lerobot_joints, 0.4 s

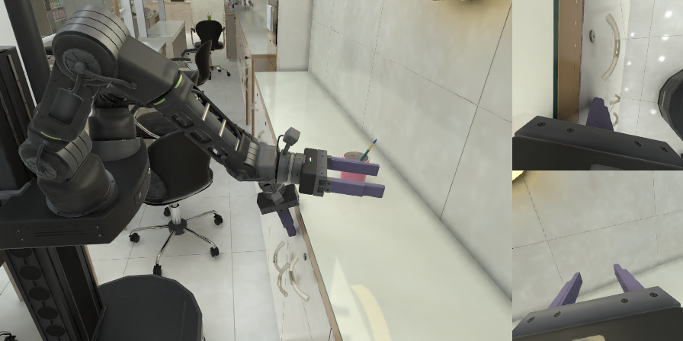R joints 16 27 7 117 7 -55 153, 708 -335 424, 96 -26 -6, -26 -97 0, 71. L joints -62 86 -53 81 59 31 78, 601 -100 110, 36 -6 -93, -92 16 -36, 0. Torso joints 581. Camera 423 -900 779, 8 87 -50, 100 -9 0
{"right_j1.pos": 15.7, "right_j2.pos": 26.7, "right_j3.pos": 7.0, "right_j4.pos": 116.5, "right_j5.pos": 7.1, "right_j6.pos": -55.5, "right_j7.pos": 153.2, "right_grip.pos": 65, "left_j1.pos": -62.3, "left_j2.pos": 85.6, "left_j3.pos": -52.8, "left_j4.pos": 80.9, "left_j5.pos": 58.7, "left_j6.pos": 31.2, "left_j7.pos": 77.6, "left_grip.pos": 0, "t1.pos": 581.1}

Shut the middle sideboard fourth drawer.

{"right_j1.pos": 15.6, "right_j2.pos": 26.6, "right_j3.pos": 6.9, "right_j4.pos": 116.6, "right_j5.pos": 7.1, "right_j6.pos": -55.5, "right_j7.pos": 153.1, "right_grip.pos": 65, "left_j1.pos": -63.9, "left_j2.pos": 84.2, "left_j3.pos": -52.2, "left_j4.pos": 83.9, "left_j5.pos": 59.0, "left_j6.pos": 29.7, "left_j7.pos": 76.9, "left_grip.pos": 0, "t1.pos": 581.2}
